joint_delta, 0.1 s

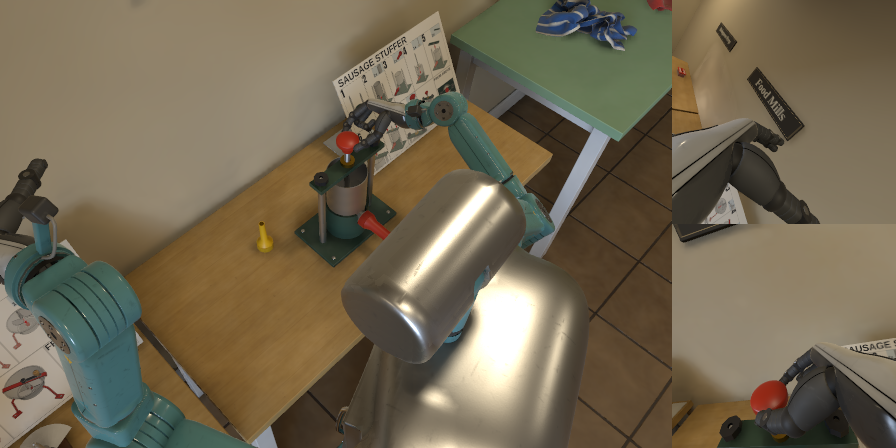R joints -21 36 55 111 82 -64 29, 370 -505 1086, 50 63 -59, 79 -61 3, 29, tips 22 14 124, 16 71 125, 7 45 63. L joints 90 3 -8 102 17 -106 104, 540 132 1561, 64 -76 -11, -75 -65 14, 96, tips 15 12 123, 21 -106 124, 4 -106 125. Torso joints 396. Base. Camera 44 336 2048, 23 -52 -82, -92 -40 0

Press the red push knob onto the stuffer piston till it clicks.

R499498499498498500498486t499504500i500496500m500500500 L500499499499499501500500 B500500500
